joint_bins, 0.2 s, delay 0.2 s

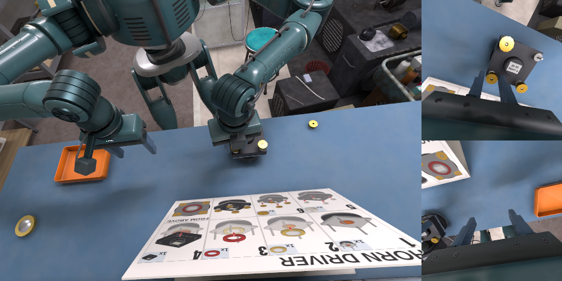R joints 104 47 -91 108 -78 96 -99, 428 -191 162, -1 0 -100, -34 -94 1, 72. L joints 87 17 -83 83 86 -95 -128, 497 39 90, 1 0 -100, 23 97 0, 31. Torso joints 370. Base. Camera 705 -56 587, -45 8 -89, 41 90 -13

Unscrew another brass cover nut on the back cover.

128 128 128 128 128 128 128 167 128 128 128 128 128 128 109 35 128 128 128 128
